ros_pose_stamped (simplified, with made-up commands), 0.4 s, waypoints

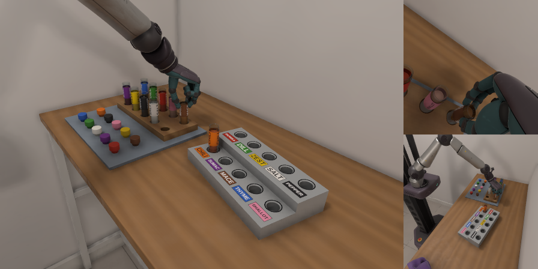R 666 219 94, 0 0 -100, 99 -10 0, 18, tips 16 28 124, 24 61 125, 6 61 125, -10 40 63, -21 39 56. Base. Camera 184 -438 435, 57 67 -48, 77 -64 2
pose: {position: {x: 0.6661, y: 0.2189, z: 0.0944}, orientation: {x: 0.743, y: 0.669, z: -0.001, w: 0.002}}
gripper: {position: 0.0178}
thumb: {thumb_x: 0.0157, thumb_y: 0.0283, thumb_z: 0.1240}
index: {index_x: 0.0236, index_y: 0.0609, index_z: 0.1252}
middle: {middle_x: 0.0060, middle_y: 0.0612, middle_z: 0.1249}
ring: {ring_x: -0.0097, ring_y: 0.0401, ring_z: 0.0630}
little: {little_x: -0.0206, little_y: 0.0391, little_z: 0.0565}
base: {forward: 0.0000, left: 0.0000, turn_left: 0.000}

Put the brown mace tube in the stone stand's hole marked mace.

pose: {position: {x: 0.6627, y: 0.1995, z: 0.1604}, orientation: {x: 0.749, y: 0.662, z: 0.000, w: -0.002}}
gripper: {position: 0.0030}
thumb: {thumb_x: 0.0173, thumb_y: 0.0493, thumb_z: 0.1172}
index: {index_x: 0.0216, index_y: 0.0482, index_z: 0.1214}
middle: {middle_x: 0.0060, middle_y: 0.0506, middle_z: 0.1203}
ring: {ring_x: -0.0097, ring_y: 0.0401, ring_z: 0.0580}
little: {little_x: -0.0206, little_y: 0.0399, little_z: 0.0527}
